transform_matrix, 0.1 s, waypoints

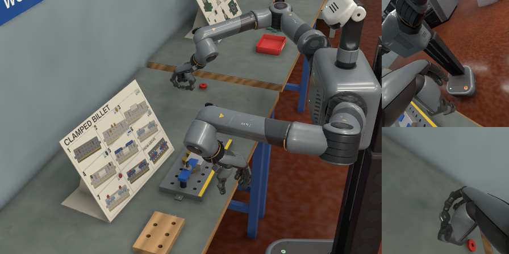R 589 -359 941, 0 -1 -100, 83 -56 1, 11, tips 17 27 108, 25 64 110, 6 45 65, -13 42 58. L 411 360 1034, 1 0 -100, 86 51 1, 50, tips 16 -13 124, 27 -80 125, 6 -80 124, -16 -80 121. Camera 483 1518 2025, 3 -83 -56, -100 -4 -1
right matrix: 0.556 0.831 0.005 0.589 0.831 -0.556 -0.007 -0.359 -0.003 0.007 -1.000 0.941; gripper: 0.011; thumb: 0.017 0.027 0.108; index: 0.025 0.064 0.110; middle: 0.006 0.045 0.065; ring: -0.013 0.042 0.058
left matrix: -0.509 0.861 0.009 0.411 0.861 0.509 0.002 0.360 -0.003 0.008 -1.000 1.034; gripper: 0.050; thumb: 0.016 -0.013 0.124; index: 0.027 -0.080 0.125; middle: 0.006 -0.080 0.124; ring: -0.016 -0.080 0.121

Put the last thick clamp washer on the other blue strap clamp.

right matrix: 0.421 0.907 0.002 0.544 0.907 -0.421 -0.004 -0.224 -0.002 0.004 -1.000 0.966; gripper: 0.000; thumb: 0.018 0.029 0.106; index: 0.025 0.060 0.108; ring: -0.013 0.041 0.059
left matrix: -0.508 0.861 0.009 0.412 0.861 0.508 0.001 0.360 -0.004 0.009 -1.000 1.034; gripper: 0.051; index: 0.027 -0.079 0.125; ring: -0.015 -0.080 0.121
